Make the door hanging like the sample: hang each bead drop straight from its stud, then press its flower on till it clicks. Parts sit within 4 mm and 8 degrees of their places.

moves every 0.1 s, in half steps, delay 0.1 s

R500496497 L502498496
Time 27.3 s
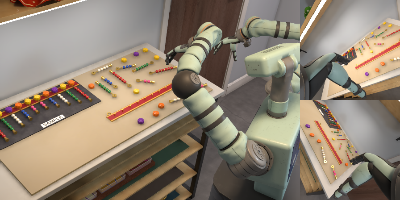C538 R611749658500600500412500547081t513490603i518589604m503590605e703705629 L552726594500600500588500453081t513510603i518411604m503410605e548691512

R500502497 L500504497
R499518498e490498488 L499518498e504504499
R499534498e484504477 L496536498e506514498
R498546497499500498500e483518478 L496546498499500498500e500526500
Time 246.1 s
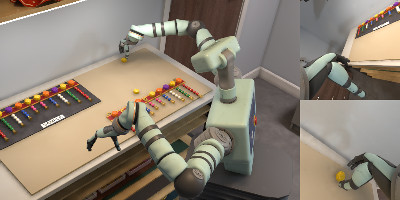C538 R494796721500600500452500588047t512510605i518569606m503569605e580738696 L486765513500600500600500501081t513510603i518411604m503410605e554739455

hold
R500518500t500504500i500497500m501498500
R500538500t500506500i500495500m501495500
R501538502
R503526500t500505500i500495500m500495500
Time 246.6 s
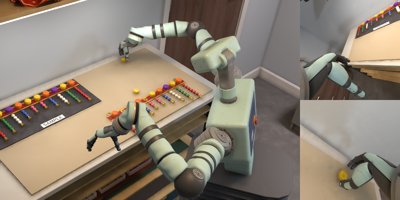C538 R494802721500600500452500588040t512513605i518565606m504566605e579741696 L486765513500600500600500501081t513510603i518411604m503410605e554739455

R504512499t500504500i500494500m500495500
Rt500504500i500494500m500496500
Rt500504500i500494500m500496500
Rt500505500i500494500m500496500
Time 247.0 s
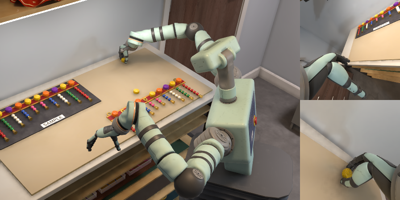C538 R494805721500600500452500588030t513518605i518560606m504561605e579742696 L486765513500600500600500501081t513510603i518411604m503410605e554739455

Rt500505500i500494500m500496501
Rt500500499i500499499m500496500
Rm500495500
Rt500504499i499495499m500499499
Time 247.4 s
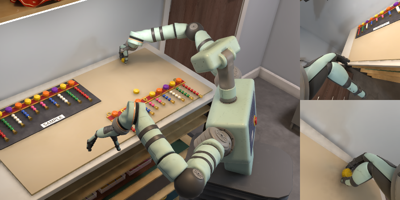C538 R494805721500600500452500588025t512519605i518556606m504556606e579742696 L486765513500600500600500501081t513510603i518411604m503410605e554739455

Rt501510499i499492499
hold
R502492499t501511498m500498499
R502472496i500493498
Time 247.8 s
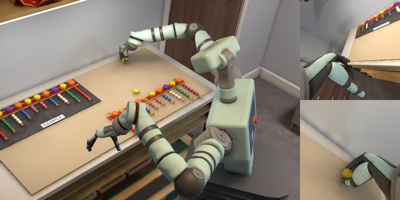C538 R494805721500600500452500588024t512520605i518555606m504557605e579741696 L486765513500600500600500501081t513510603i518411604m503410605e554739455

R506450488i500492498
R517446461500502500500
R528456429
R534470408500502500500t501510498
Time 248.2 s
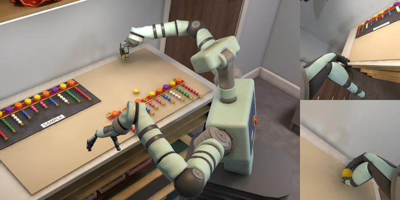C538 R496796715500600500453500588023t512520605i518555606m504557605e582735696 L486765513500600500600500501081t513510603i518411604m503410605e554739455

R540482396t501511497i499491497m500497499
R542490392499504498500t501513497m500496499
R542492392
R540494393499502498500
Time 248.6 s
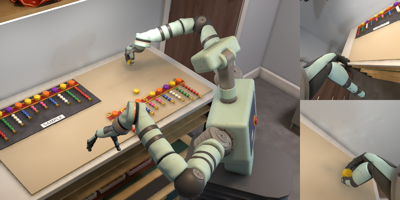C538 R504793693499600500455499589022t512521604i518554606m503556605e585730695 L486765513500600500600500501081t513510603i518411604m503410605e554739455

R539496392499502498500e479472473
R541500391499504498500
R542502392
R542504392499502498500
